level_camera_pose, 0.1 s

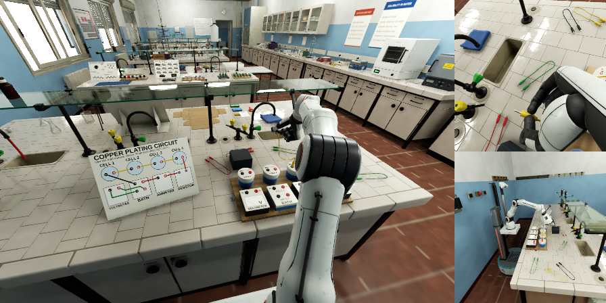R 271 472 833, -61 67 43, 79 47 38, 0, tips 25 53 154, 26 78 156, 10 64 89, -15 61 79, -31 59 72. Base. Camera 1599, 0 59 81, 100 0 0
R568618458439567543579547538000t500500500i500500500m500500500r500500500l500500500 B500500500

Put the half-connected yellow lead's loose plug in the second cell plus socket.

R565617455433553552570568522000t501507497i501493496l501500500
